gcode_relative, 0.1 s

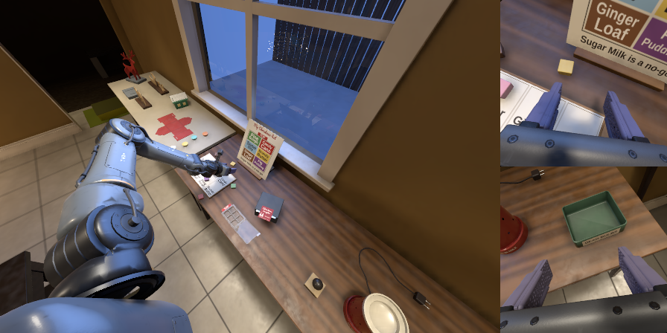R 371 -400 137, 71 -1 -71, -1 -100 0, 94. L 414 661 74, 64 31 -71, 44 -90 0, 60. Base. Head 59 51. Camera 199 66 842, 33 55 -77, 86 -51 0

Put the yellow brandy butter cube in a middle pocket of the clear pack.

T2 G91 G1 X6.3 Y13.9 Z-3.0 A-0.1 B-0.1 C1.0 S59.9
